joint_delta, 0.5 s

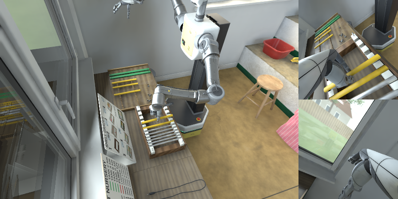R joints -12 128 29 112 -102 43 -115, 589 -353 493, 43 0 -90, 89 -15 43, 104, tips 9 -10 133, 25 112 135, 7 113 135, -11 113 131. L joints 25 70 -22 99 92 -87 -65, 535 495 100, -2 29 -96, -3 96 29, 3, tips 16 -36 134, 17 -63 136, 7 -49 68, -11 -47 60. Torso joints 730. Base. Camera 810 1207 1101, -20 -66 -73, -96 28 0

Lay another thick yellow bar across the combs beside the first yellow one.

R500499500500500500500500t500500500i500500500m500500500r500500500 L501489490488490502496497t501490496i501512496m500500500r500500500 B500500500
